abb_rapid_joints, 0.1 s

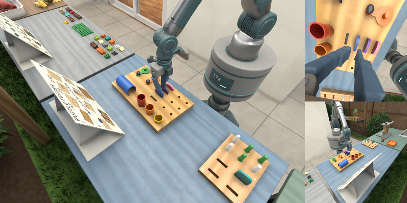R joints 15 33 112 1 35 -105, 516 -123 111, -1 1 -100, -100 1 1, 16. Torso joints 162. Base. Camera 948 294 729, -42 -47 -78, -76 65 1
MoveAbsJ [14.5,33.2,112.0,1.2,35.3,-104.7], vmax, fine, tool0;
g_MoveTo 15.7;
Set_torso [162.3];
Set_base [0.0,0.0,0.0];

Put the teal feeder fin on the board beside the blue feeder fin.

MoveAbsJ [9.1,31.1,113.0,1.4,36.5,-99.8], vmax, fine, tool0;
g_MoveTo 17.4;
Set_base [-0.2,-0.1,0.0];
